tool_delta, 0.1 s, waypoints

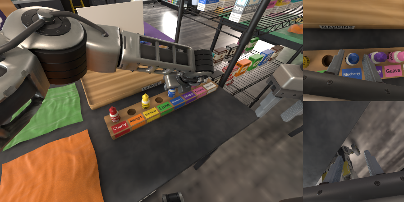R 303 259 192, 0 100 0, 98 0 -21, 49. L 85 347 394, -15 82 56, 96 0 27, 43. Base. Head -8 48. Camera 427, 0 74 67, 100 0 0

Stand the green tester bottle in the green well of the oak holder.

R499500500 L532495457500500500500 B500500500 E499499
